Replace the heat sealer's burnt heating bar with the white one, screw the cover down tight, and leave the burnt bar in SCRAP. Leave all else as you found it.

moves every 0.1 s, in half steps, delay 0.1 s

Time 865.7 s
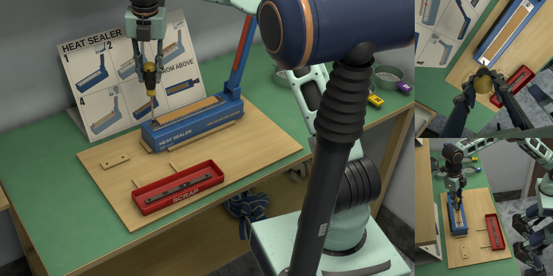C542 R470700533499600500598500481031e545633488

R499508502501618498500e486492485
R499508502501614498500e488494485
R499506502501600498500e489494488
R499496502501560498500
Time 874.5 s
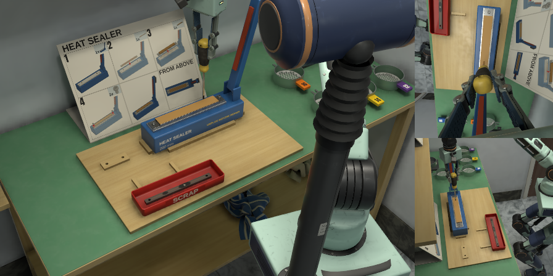C542 R507695557500600500420500560031e573640501

R554504538501416498500e527520514
R541504527501438498500
R521504514500464500500
R505504504500488500500
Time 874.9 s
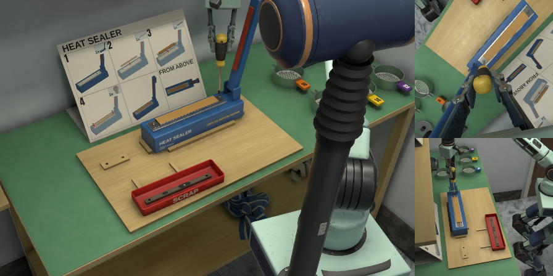C542 R519695565500600500400500498031e578644504

hold
hold
hold
R499504502
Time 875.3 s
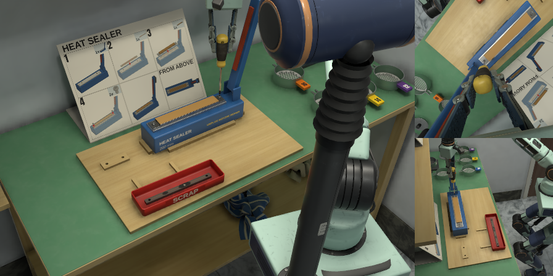C542 R519696565500600500400500496031e579644504

R499510504
R499516502
R500518500
R500512500
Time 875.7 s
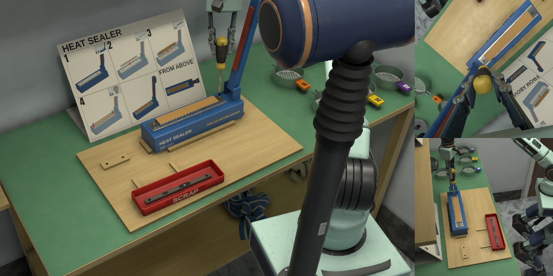C542 R518699566500600500400500496031e579645504

R500508500
hold
hold
R500508500500540500500
R500508500500584500500
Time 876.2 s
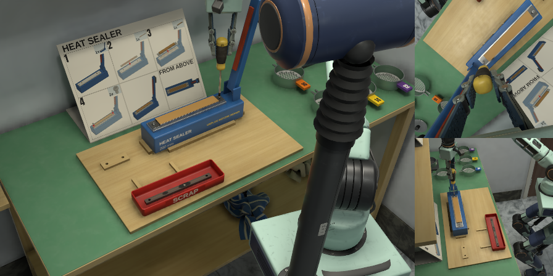C542 R519699565500600500400500496031e579645504

R501508498500608500500e498488493
R501508498500614500500e496488492
R501508498500618500500e495486490
R499508497500620500500e493482489
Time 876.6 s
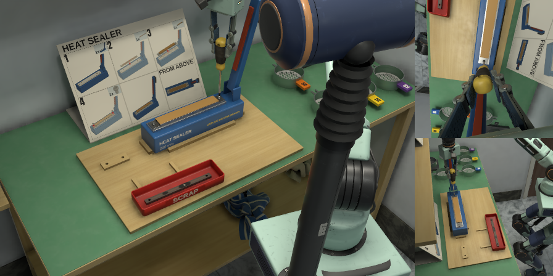C542 R519699565500600500423500564031e579642502

R496508499500620500500e489480488
R496508499500618500500e488484492
R496508499500620500500
R496508499500620500500
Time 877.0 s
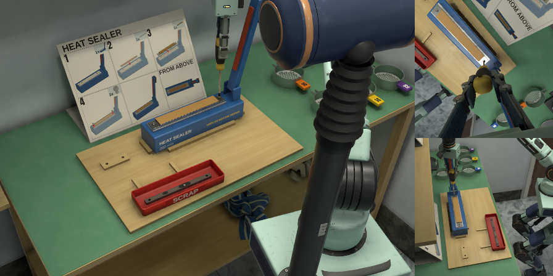C542 R519699565500600500502500600031e577638499

R496508499500618500500
R496508501500620500500e485488488
R496508501500622500500e486490491
R497508501500620500500e484488490
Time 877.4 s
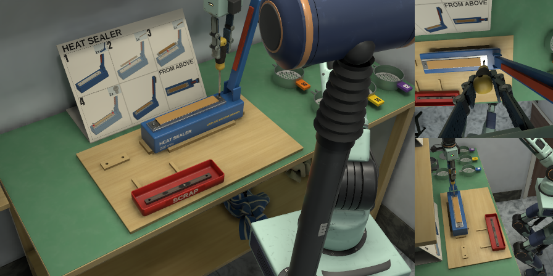C542 R518699564500600500579500561031e573634496

R497508503500620500500e482488490
R497508503501620498500e482490490
R497508503501618498500e482490490
R499508502501620498500e482490490
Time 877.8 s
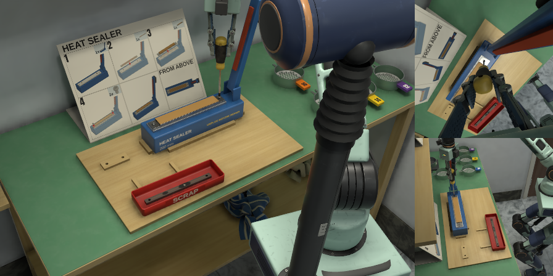C542 R518699565500600500599500487031e570632494

R499508504501620498500e482492490
R499508502501618498500e482492490
R501508503501612498500e484492490
R501506503501598498500e486494491
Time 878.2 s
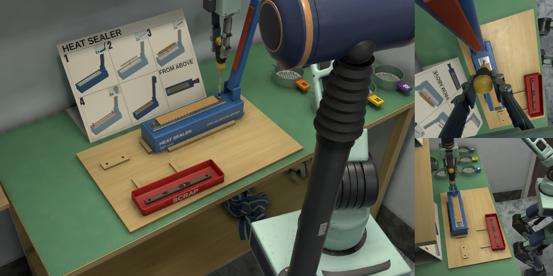C542 R518699565500600500553500415031e566630492

R499496502501560498500
R500488500501514498500
R501486498500462500500
R499492497500420500500
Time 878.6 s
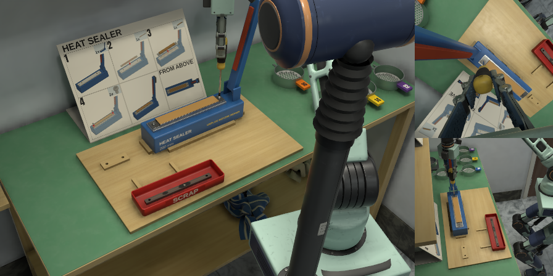C542 R518698566500600500499500400031e564629491

R498498499500396500500
R499500497500388500500
R501500496497384501500e521512512
R501500498497382501500
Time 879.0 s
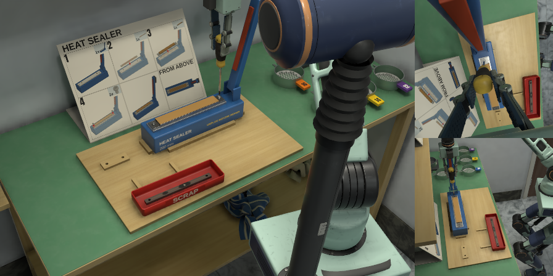C542 R518697565500600500565500424031e566630492

R500500500497382501500
R501498498500382500500
R503500499500382500500e521512512
R503500499500382500500
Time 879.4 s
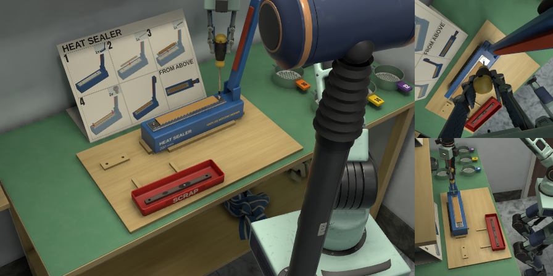C542 R518697565500600500600500504031e570632494

R502502501498380499500
R503500499497380501500
R502500501499384502500e519516513
R502500501500382500500
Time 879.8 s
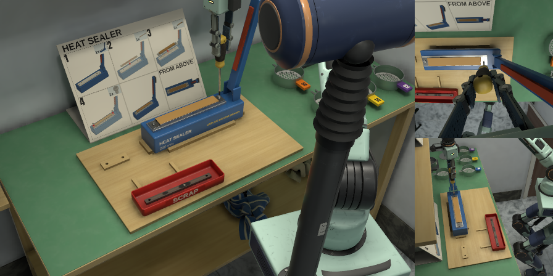C542 R518697565500600500560500580031e573635497

R502500501500382500500
R501500503500382500500
R501500503500382500500e512520515
R499500502500382500500
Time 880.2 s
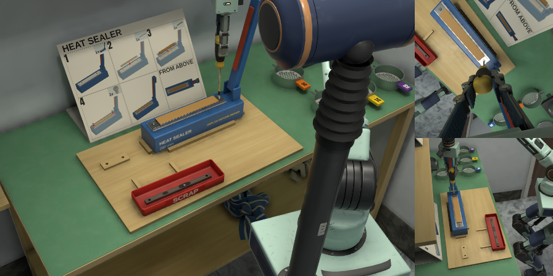C542 R519697565500600500475500597031e576638499

R499500502500382500500
R499498502500382500500e506520513
R499500502498390499500
R499502502498404499500
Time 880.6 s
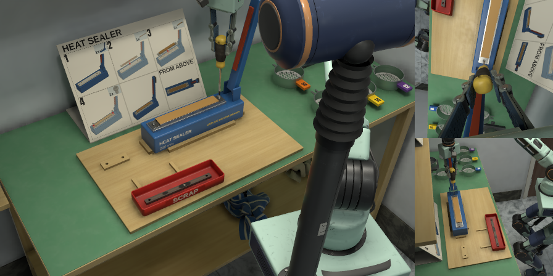C542 R519697565500600500409500541031e578643502

R497512501499442502500
R500520500
R500516500
R500508500500500500500
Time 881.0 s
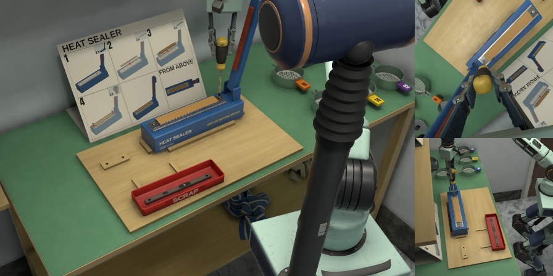C542 R519699566500600500400500496031e579645504

hold
hold
R500508500500542500500
R501508498500586500500e501492496
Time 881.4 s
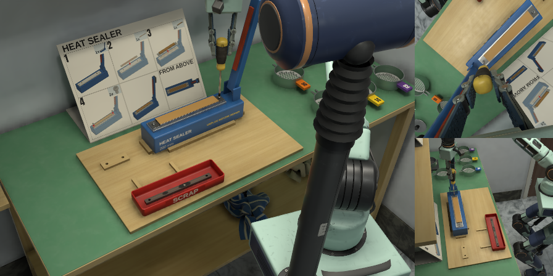C542 R519699565500600500400500496031e579645504

R501508498500608500500e500490494
R501508498500616500500e497486490
R499508497500620500500e493482489
R499508497500622500500e491480488
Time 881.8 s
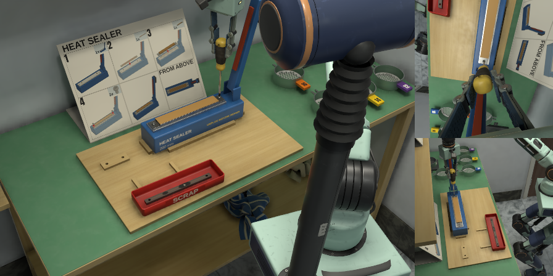C542 R519699565500600500423500564031e579642502

R498508499500622500500e489482488
R498508499500620500500e489484488
R496508499500620500500e487484489
R496508499500620500500e488482487
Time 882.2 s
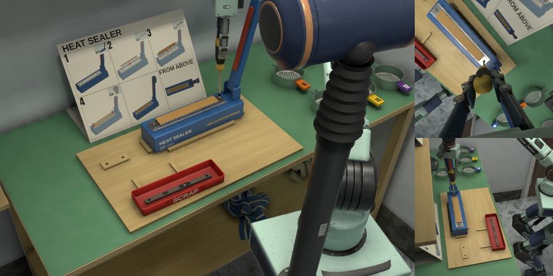C542 R519699565500600500502500600031e577638499

R496508499500620500500e487484489
R496508501500622500500
R497508501500622500500
R497508501500622500500
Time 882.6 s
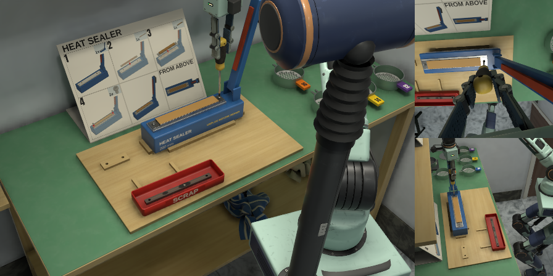C542 R518699564500600500579500561031e573635496

R497508501500620500500e484490490
R497508503501620498500e486492493
R497508503501620498500e484492492
R499508504500622500500
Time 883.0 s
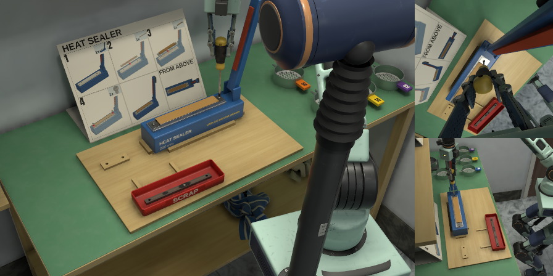C542 R518699564500600500599500488031e570632494

R501508503500622500500
R499508502501620498500
R499508502501612498500
R499506502501598498500e487498493
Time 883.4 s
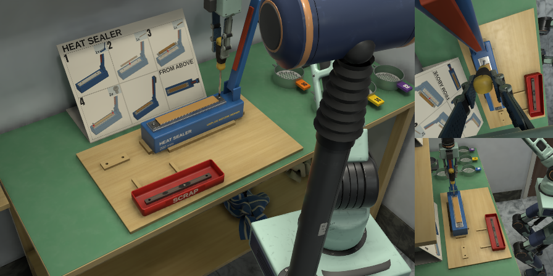C542 R518699565499600500543500409031e566630492

R501496503501562498500
R501486503500516500500
R500486500500464500500
R499492497500420500500
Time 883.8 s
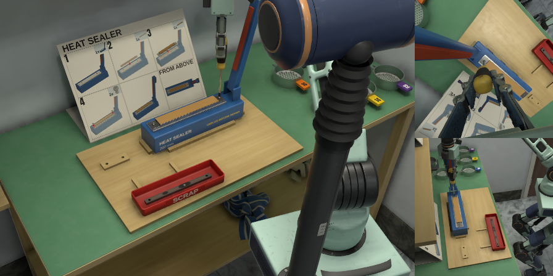C542 R518698566500600500499500400031e564630491

R499500497500396500500
R501500498500386500500
R499500497498382499500e521510514
R501500498498384499500
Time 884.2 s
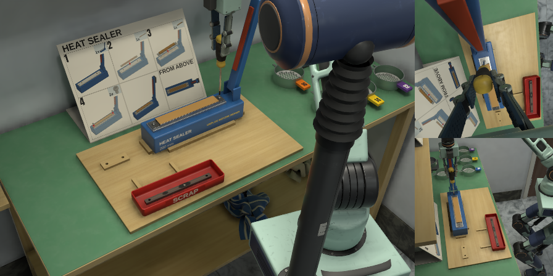C542 R518697565500600500557500418031e566630492

R503500499497384501500
R501498496497382501500
R503500499499380502500e519512511
R503502499500380500500
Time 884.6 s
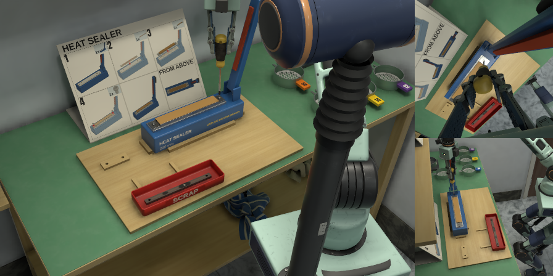C542 R518697565500600500600500492031e570632494

R503500499500382500500
R501498498500382500500e516516514
R502500501498382499500
R503500503498382499500
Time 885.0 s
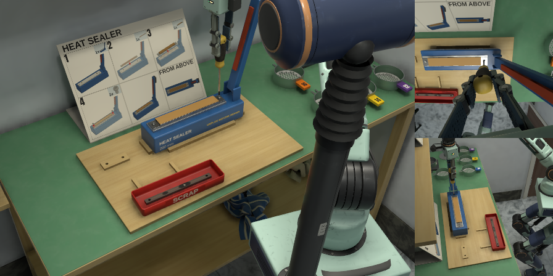C542 R518697564500600500560500580031e574635497

R501500503500382500500
R501500503499382502500e517518512
R499500502499380502500
R501500503500382500500
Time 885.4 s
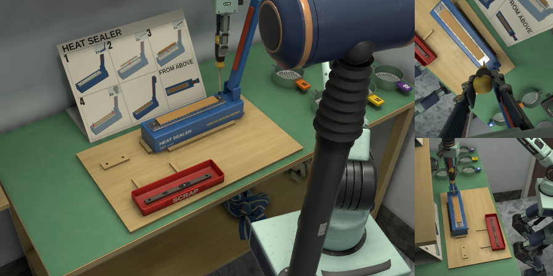C542 R519697565500600500475500597031e576639500

R499500502500382500500
R499500502500382500500e507522515
R499500502500388500500
R499502502500404500500
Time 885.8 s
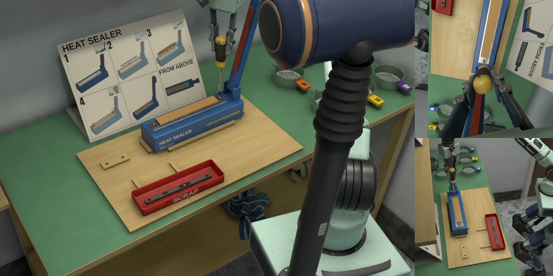C542 R519697565500600500414500551031e578643502

R498510499500442500500
R500520500500480500500
R500516500
hold
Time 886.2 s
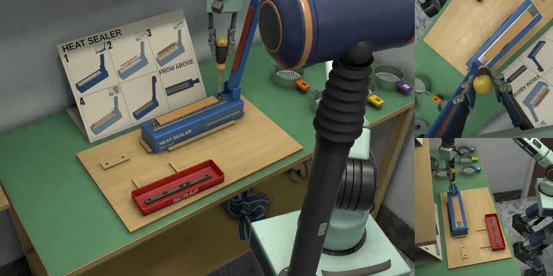C542 R519699565500600501400500496031e579645504

R499508502498500499500
hold
hold
hold
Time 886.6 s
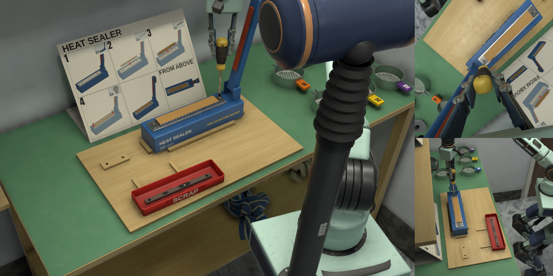C542 R519699566500600500400500496031e579645504

R500508500500542500500
R501508498500586500500e501492496
R501508498500608500500e500490494
R501508498500616500500e496486492
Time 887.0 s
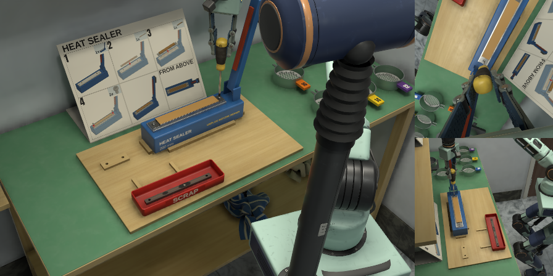C542 R519699565500600501407500536031e579644503

R499508497500620500500
R499508497500620500500
R498508499500620500500
R496508499500620500500
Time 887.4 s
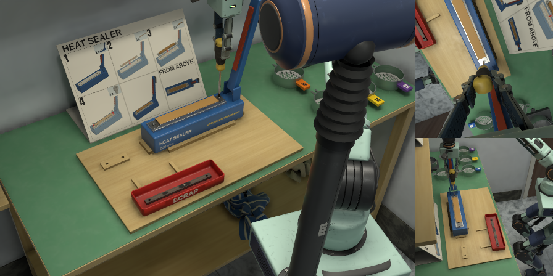C542 R519699565500600500469500595031e578639500

R496508499500620500500e489486490
R496508499500620500500e491490490
R496508501500620500500e487488489
R496508501500620500500e485486488
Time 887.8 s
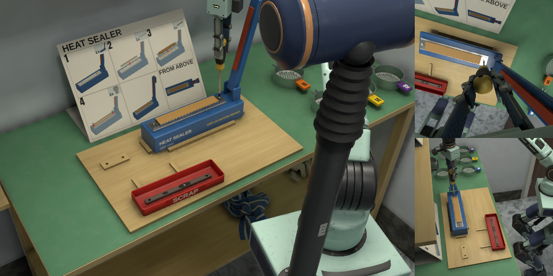C542 R519699564500600500554500584031e575636498

R496508501500620500500e485486488
R497508501500620500500e485486488
R497508503500622500500e483488488
R497508503501620498500e482490490
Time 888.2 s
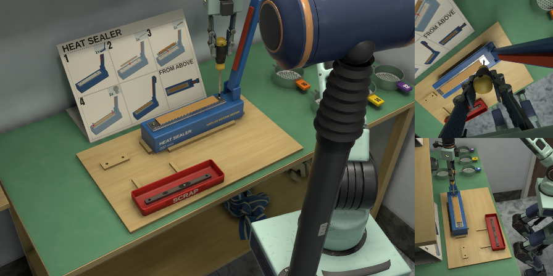C542 R518699564500600500598500521031e571633495

R497508503501620498500e482490490
R499508504501620498500e483490488
R501508503501622498500e483492488
R501508503501622498500e483492488
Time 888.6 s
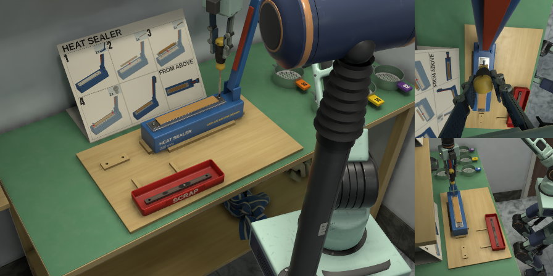C542 R518699565500600500570500429031e567631493

R501508503501614498500e484494490
R501506503501598498500
R499496502501560498500
R500486500501516498500
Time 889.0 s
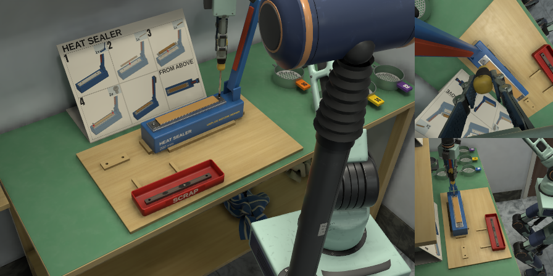C542 R518699565499600500507500400031e564629491

R500484500501464498500
R499492497500420500500
R499500497500396500500
R499500497497388501500e519510511
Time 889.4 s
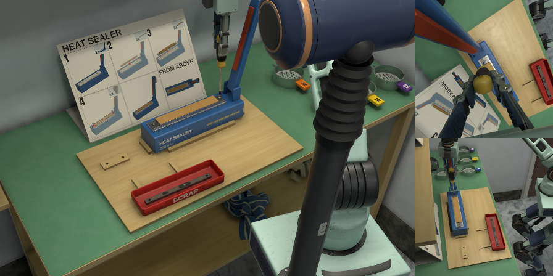C542 R518697565500600500528500404031e564629491

R501498498497384501500
R503500499499384502500
R501500498500382500500
R501500498500382500500e519512513
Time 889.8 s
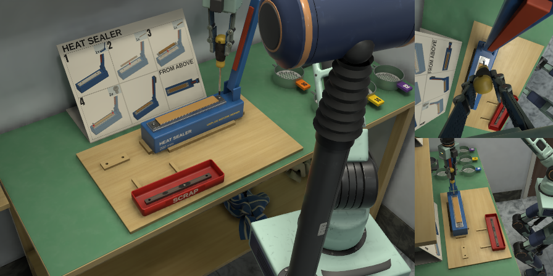C542 R518697565500600500591500460031e568631493

R501500498498382499500
R504500499498382499500
R502500501499382502500
R503500499499382502500e518514515
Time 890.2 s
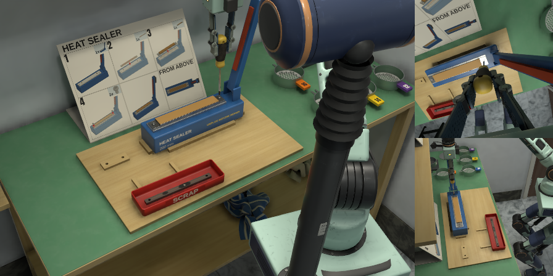C542 R518697565500600500588500547031e572633495

R503500499500382500500
R502500501500382500500
R501500503498382499500e512522515
R501500503500382500500
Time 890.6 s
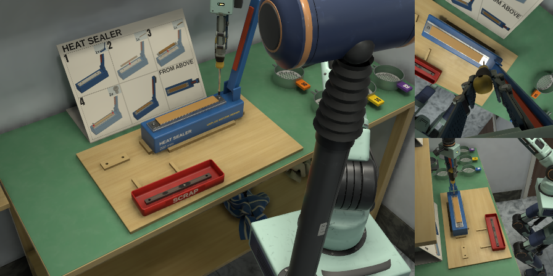C542 R519697564500600500519500598031e575636498

R499502502500382500500
R499500502500382500500e508520513
R499500504500380500500
R499500502498384499500
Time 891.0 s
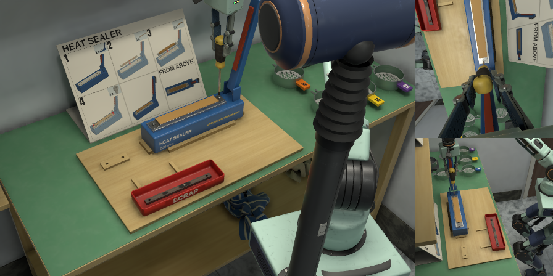C542 R519697565500600500428500569031e577640501

R500498500498390499500
R497502501499406502500e509518512
R499512502499440502500
R500520500
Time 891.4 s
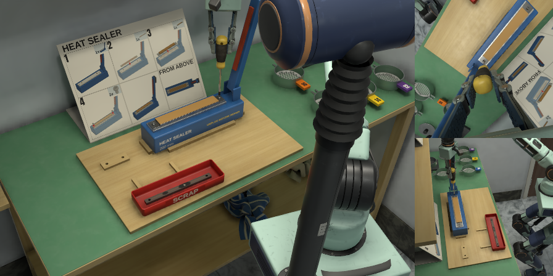C542 R518698565500600500400500500031e578644503

R500514500
R500508500500500500500
R500508500
hold
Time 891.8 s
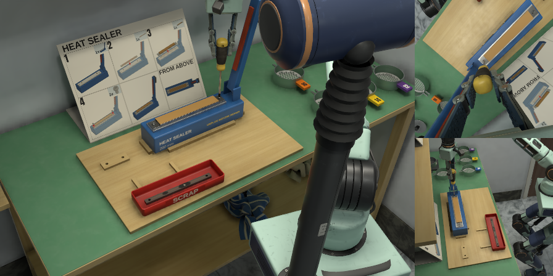C542 R519699566500600500400500496031e579645504

R500508500500508500500
R500508500498542499500
R500508500498580499500
R501508498500604500500e498488495
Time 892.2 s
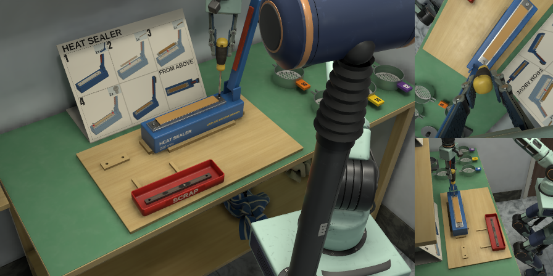C542 R519699565500600500400500509031e579644503

R501508498500616500500
R501508498500620500500
R499508497500620500500
R497508497501622498500e489484490
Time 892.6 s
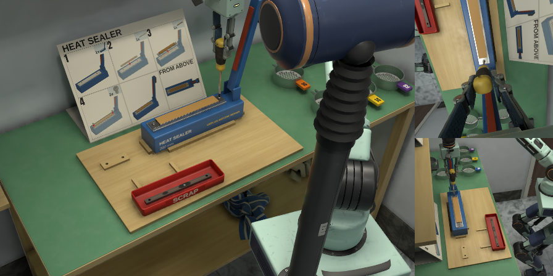C542 R519699565500600500439500579031e578640501

R496508499500622500500
R498508499500620500500
R498508499500618500500
R496508501500622500500e487488489
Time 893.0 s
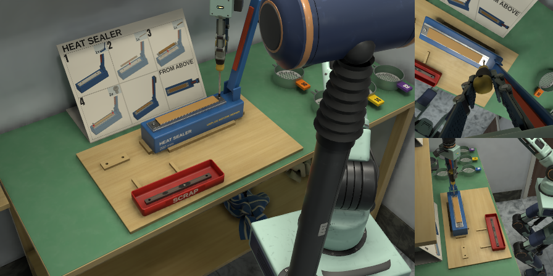C542 R519699564500600500535500594031e576636498

R496508501500620500500e486490491
R496508501500620500500e485488488
R497508501500620500500e485486488
R497508503500620500500e482488490
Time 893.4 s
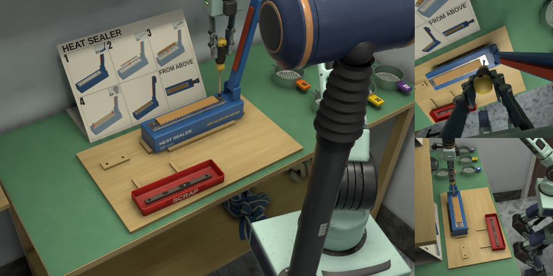C542 R518699564500600500591500541031e572634496

R497508503500622500500e482490490
R497508503501620498500e482492490
R499508504501620498500e482492490
R499508504501620498500e483492488
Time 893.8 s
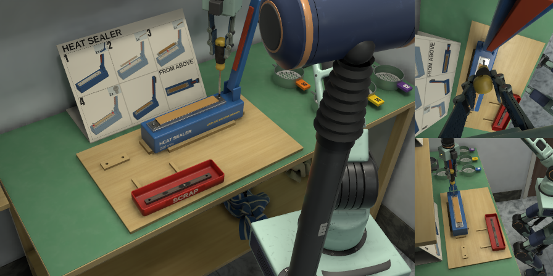C542 R518699565500600500584500445031e568631493

R501508503501618498500e485492488
R501508503501614498500
R501506503501598498500
R499496502501560498500
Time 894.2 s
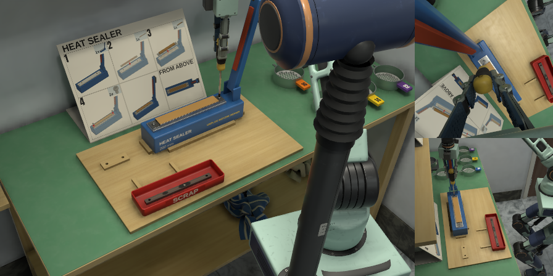C542 R518699565499600500523500403031e565630491

R500486500501516498500
R501484498500464500500
R499492497500422500500
R501500498500396500500e518506510
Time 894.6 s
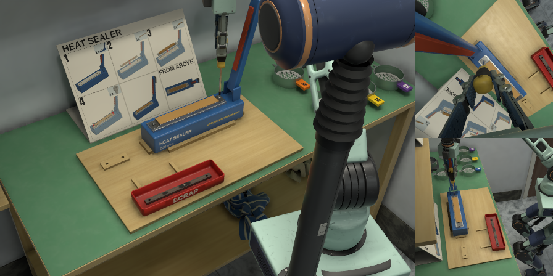C542 R518697565500600500518500402031e563629491

R501500498500384500500
R501498498497384501500
R499500497497382501500
R501502498499380502500e521510512
